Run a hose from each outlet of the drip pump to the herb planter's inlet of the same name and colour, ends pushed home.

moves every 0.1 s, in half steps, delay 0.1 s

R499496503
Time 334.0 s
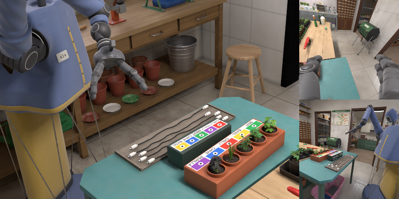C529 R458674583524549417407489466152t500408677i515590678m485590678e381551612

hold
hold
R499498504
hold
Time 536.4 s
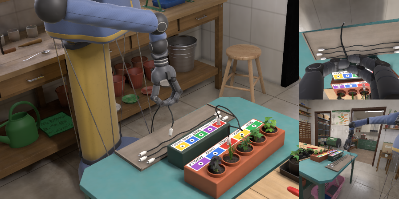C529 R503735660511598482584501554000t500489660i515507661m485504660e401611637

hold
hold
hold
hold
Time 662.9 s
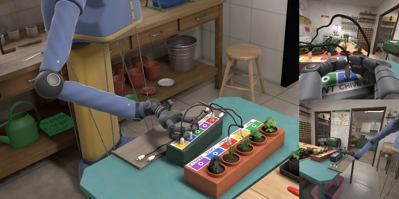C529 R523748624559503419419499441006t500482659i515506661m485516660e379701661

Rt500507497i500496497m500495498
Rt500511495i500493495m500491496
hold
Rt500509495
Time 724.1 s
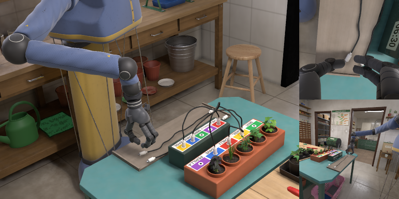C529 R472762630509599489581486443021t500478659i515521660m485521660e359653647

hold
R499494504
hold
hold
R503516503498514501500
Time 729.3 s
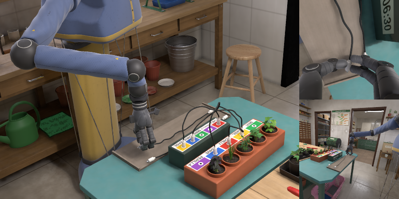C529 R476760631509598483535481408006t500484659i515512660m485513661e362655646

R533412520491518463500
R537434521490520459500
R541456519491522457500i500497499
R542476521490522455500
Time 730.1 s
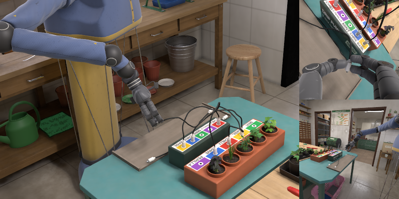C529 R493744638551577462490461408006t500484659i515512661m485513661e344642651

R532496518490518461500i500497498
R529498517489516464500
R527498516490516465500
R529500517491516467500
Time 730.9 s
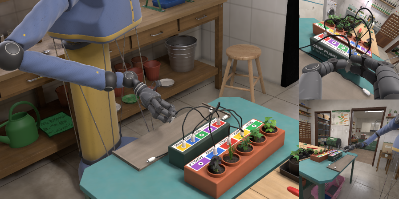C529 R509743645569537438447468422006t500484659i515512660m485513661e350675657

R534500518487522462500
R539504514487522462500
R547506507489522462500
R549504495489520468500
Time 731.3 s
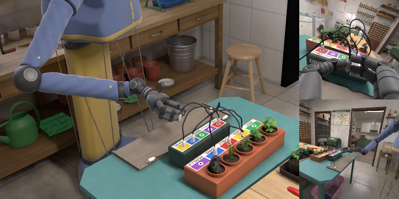C529 R518743646566515426429481432006t500484659i515512660m485513661e362705669

R546506481492514477500
R541506473496508489500e545532514
R534506469e533506497
R529504468e523498492
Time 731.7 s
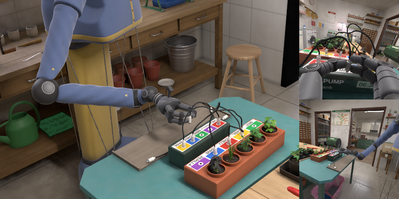C529 R526744641562506422423486438006t500484659i515512660m485513661e373715674

R528504467e518496491
R528504467e518496491
R529502468e520496491
R524502477e514496491
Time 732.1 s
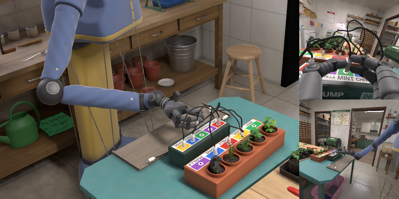C529 R532745633562505421422486438006t500484659i515512660m485513661e378716673

R511500490e507496495
R502496499e501496497
Re499496498
hold
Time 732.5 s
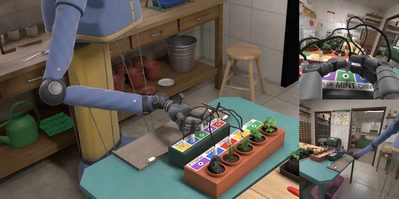C529 R535746631562506421423486438006t500484659i515512660m485513661e378715672

hold
R503504501499500498500
R503510501501500496500
R503512501
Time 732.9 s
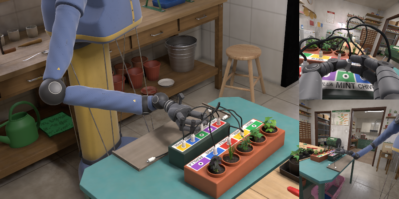C529 R535747631562505422423487438006t500484659i515512660m485513661e379716673

R500508500
R500504500
hold
R499496504
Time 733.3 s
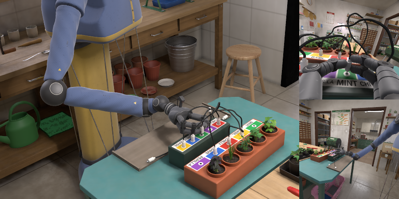C529 R535749630562505422422488438006t500484659i515512660m485513661e379717673

hold
hold
hold
R498498501
R498500501
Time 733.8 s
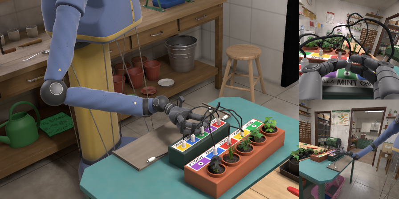C529 R535749630562505422422488438006t500484659i515512660m485513661e379717673

R499506503
R499510504501500502500
hold
R499504503
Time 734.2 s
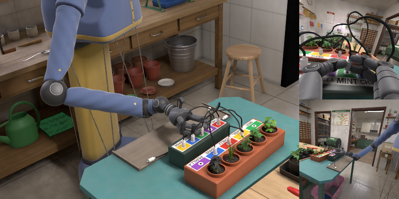C529 R535751630562505422422487438006t500484659i515512660m485513661e379717674

hold
Rt500505497i500496498m500495497
hold
Rt500506497i500495498m500494498
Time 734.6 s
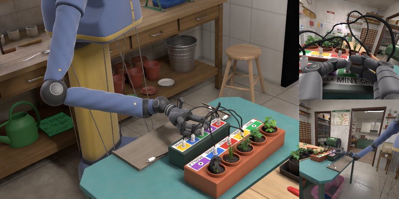C529 R535751630562505422422488438006t500484659i515511660m485513660e379717674

R499500503t500507496m500494497
R499498503
Rt500508496i500494497m500493497
Rt500509495
Ri500493496m500492496
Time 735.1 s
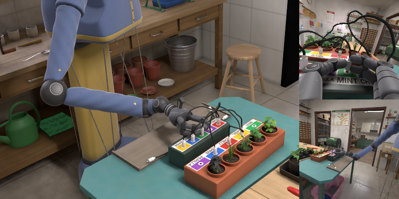C529 R535751630562506422422488438005t500484659i515511660m485513660e379717674

Rt500510495
Rt500510494m500491496
Rt500511494i500492496
hold
Rt500512493i500491495m500490495
hold
R499502503
R499508503t500513492i500490494m500489494
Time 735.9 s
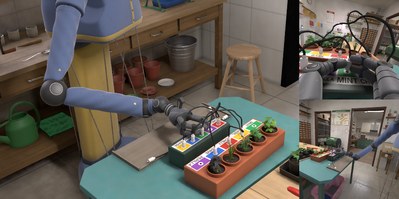C529 R535751630562505422422488438005t500484659i515511660m485512661e379717674

R497514503
R497516503
R497518503t500515491i500489494m500488493e502500499
R495518504
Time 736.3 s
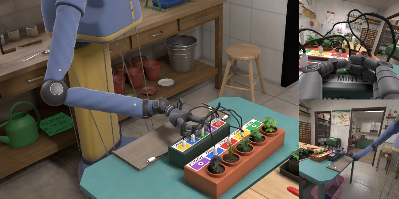C529 R535752630562505422422488438005t500484659i515511660m485512661e380718674

R496518506
R496520506t500516490i500488493m500487493
hold
Rt500517489i500487492m500486492
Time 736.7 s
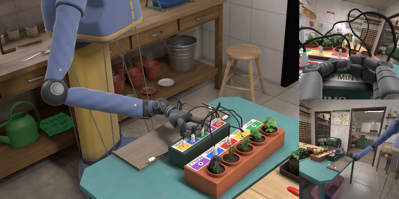C529 R535753630562505422422488438005t500484659i515511660m485512661e380718674

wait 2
R497508503t500518488i500486491m500485491
R499500503t500517489i500487492m500486492
R499498503t500514492i500489494m500488494
Rt500512493i500491495m500489495
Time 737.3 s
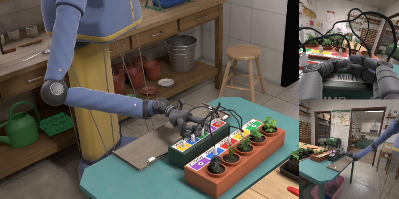C529 R535753630562506422423487438005t500484659i515511660m485512661e379718674

Rt500511493m500490495
Rt500510494i500492496m500491496
R497496503i500493497m500492496
R494486508
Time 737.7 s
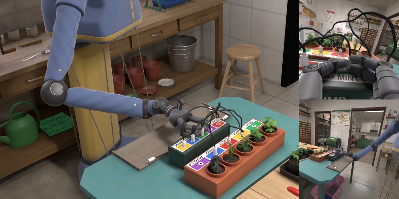C529 R535752630562506422423487438005t500484660i515511660m485512661e379718674

R487474517t500510495
R467472539i500493496e476490498
R449482560e465492504
R441490567499498503500e455490505
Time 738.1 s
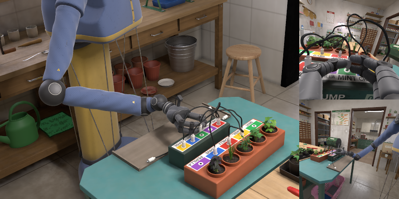C529 R530748636562506422423487438005t500484660i515511661m485513661e374716674

R439492562498494507500e445482500
R443496542500486519500e426450484
R449502522502480531500
R454502508503476537500
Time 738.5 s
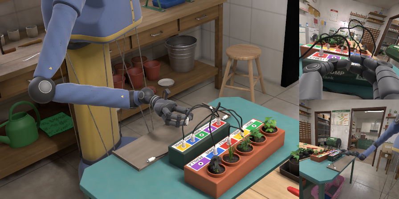C529 R517748647567515428431478431005t500484660i515511661m485513661e360706671

R462504501503472539500
R466504495506472540500
R464504494504472541500
R461504492505470543500
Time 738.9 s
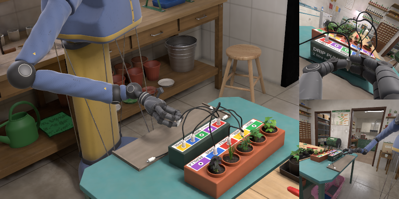C529 R510750646572534440451464421005t500484660i515511661m485513661e349677659

R461504492506470542500
R463504492506472542500
R465504491506472542500
R462504490505472545500
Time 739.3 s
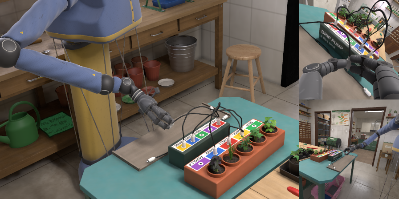C529 R502753645569557455480456413005t500484660i515511661m485513661e344653653

R462506490505470545500
R463506492505470545500
R463506492506472547500
R465504491506472547500
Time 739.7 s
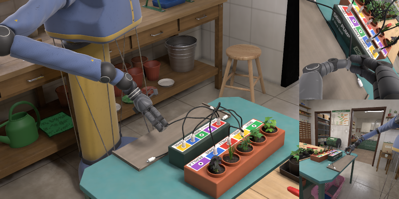C529 R494755643556578470513457411005t500484660i515511661m485513661e345646651

R467506490506472547500
R467506490505474545500
R468506492505474545500
R465510491503474545500
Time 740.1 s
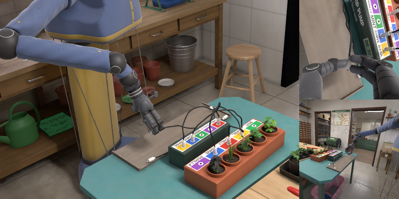C529 R486758641533593483543469415005t500484660i515511661m485513661e353652649

R461520486503474544500e569540484
R460528482504480535500
R465534480501490521500
R470536481500496511500
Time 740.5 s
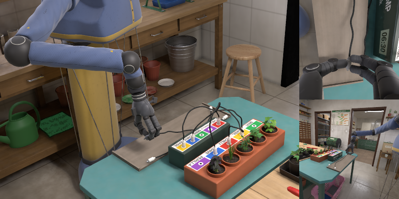C529 R476765637510599489563485424005t500484660i515511661m485513661e362658647

R472538480
R478534485
R487528492
R495518498
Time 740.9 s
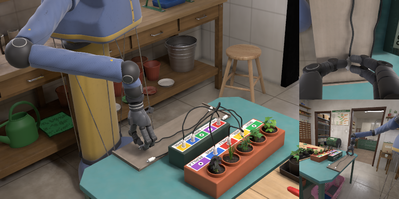C529 R472772634508599489564487424005t500484660i515511661m485513661e361659648

hold
hold
hold
R499498503
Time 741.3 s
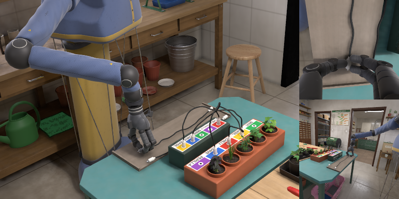C529 R472774634508599489564486424005t500484660i515511661m485513661e361659648

hold
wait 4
R499498504
R501500504
R501500502
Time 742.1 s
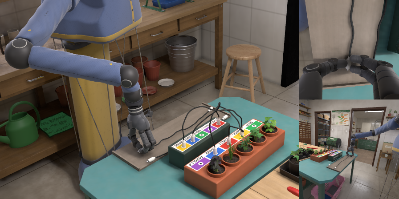C529 R472774634508599489564486424005t500484660i515511661m485513661e361659648

hold
hold
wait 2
R499500503
R499504503
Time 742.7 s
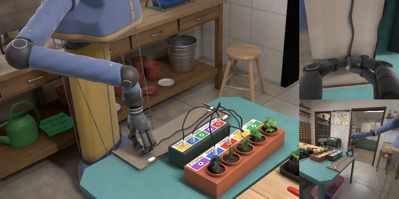C529 R472775633508599489564486424005t500484660i515511661m485513661e361660648

hold
hold
R501498504t500507496i500495497m500494497
R501494504t500502499i500498499m500498499
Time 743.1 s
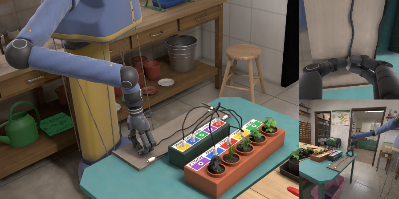C529 R472775634508599489564486424005t500484660i515511661m485513661e361660648

Rt500499500i500501500m500501500
Rt500498500i500502500m500502500
R499496503t500496500i500504500m500504500
Rt500495500i500505500m500505500
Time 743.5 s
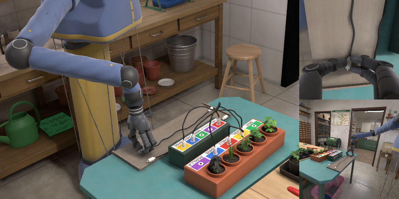C529 R472775634508599489564486424010t500481660i515513661m485515661e361660648

Rt500493499i500509499m500508499
Rt500497499m500506499
Rm500503499
Ri500502500
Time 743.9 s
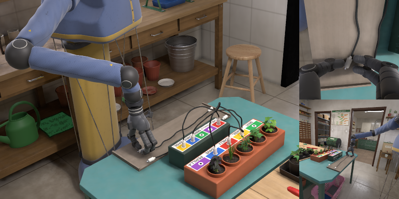C529 R472775634508599489564486424021t500477659i515521660m485521660e361660648

hold
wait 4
R501496504500508500500
R502496506500516500500
R505494507500520500500
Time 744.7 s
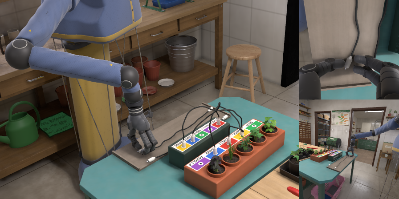C529 R472775634508599489561486422021t500477659i515521660m485521660e362660648

R505494507500520500500
R505496507500520500500
R502498506500520500500
R503498508500520500500
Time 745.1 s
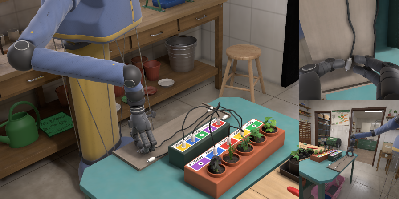C529 R473775635506599488548486413021t500477659i515521660m485521660e364662648

R503498508500518500500
R502498506500512500500
hold
hold
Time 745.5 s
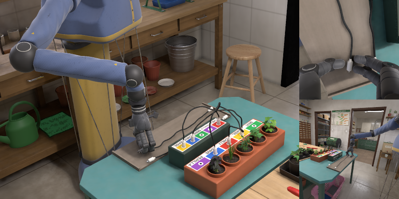C529 R473775635505599487538487409021t500477659i515521660m485521660e365663648

R501498502
R503500501499502498500t500505500i500496500m500495500
Rt500506500i500495500
Ri500495500m500495500
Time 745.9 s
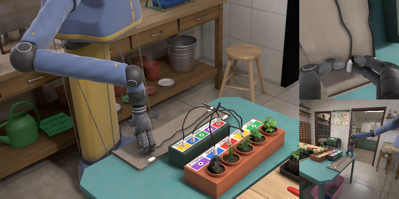C529 R474775635505599487537486408015t500481659i515519660m485518660e365663648

Rt500504500i500495500m500495500
Rt500503500i500495500m500495500
Rt500503500i500495500m500495500
Rt500499500i500495500m500500499
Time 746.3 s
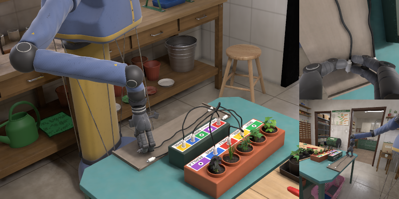C529 R474775635505599487537486408007t500484659i515513660m485514661e365663648

Ri500495500
Ri500495500
Rt500499499i500495500
Ri500495499
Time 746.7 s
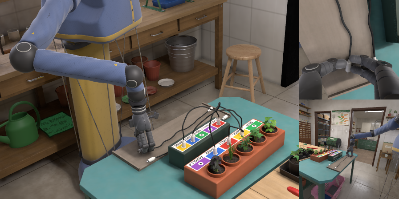C529 R474775635505599487537486408006t500482659i515508661m485515660e365663648

Ri500494499
Rt500503499i500499499m500499500
Rt500505498i500499498m500498499
Ri500499498
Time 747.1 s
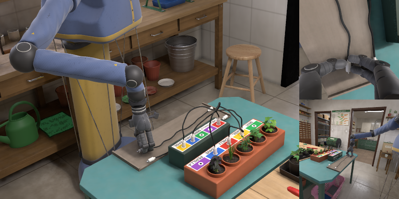C529 R474775635505599487537486408005t500483658i515507660m485515660e365663648

R499500503
R501502502t500504498i500497498m500497499
R501504502
Rt500505498i500496498
